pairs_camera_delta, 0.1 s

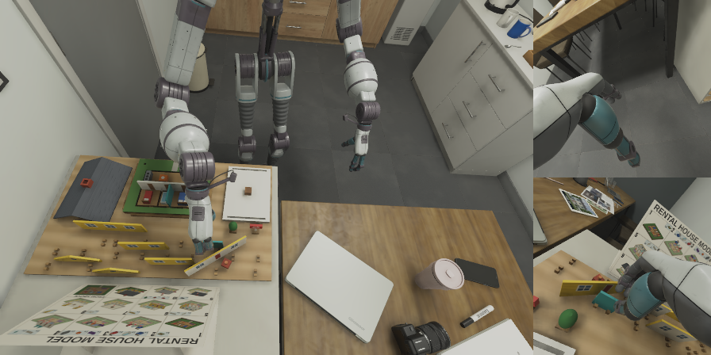R -188 195 813, -8 59 81, -1 81 -59, 17, tips 22 39 153, 33 77 155, 9 77 154. L 424 -109 1326, -20 40 90, -21 -91 36, 119, tips 22 14 152, 30 -130 154, 6 -130 154. Base. Camera 1661, 8 -51 -85

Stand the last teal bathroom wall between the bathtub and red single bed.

R: position x=+0 y=+1 z=+2 rotation rx=+0.0 ry=-0.1 rz=+0.0 grip=+1 thumb thumb_x=-1 thumb_y=+0 thumb_z=+0 index index_x=+0 index_y=+0 index_z=+0 middle middle_x=+0 middle_y=+0 middle_z=+0 | L: position x=+0 y=+0 z=+0 | base forward=+0 left=+0 turn_left=+0.0
